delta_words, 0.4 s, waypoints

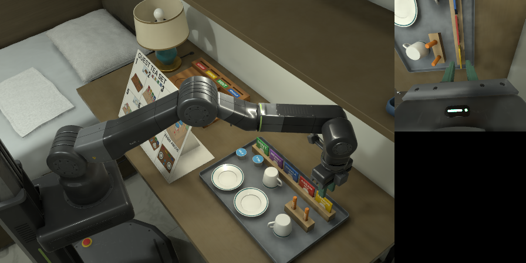R 281 1007 690, -1 100 0, 83 1 55, 26. Base. Camera 1126, -7 72 69, 100 10 0

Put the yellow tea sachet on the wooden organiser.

R down 9 away 1 tipaway 0 B500500500
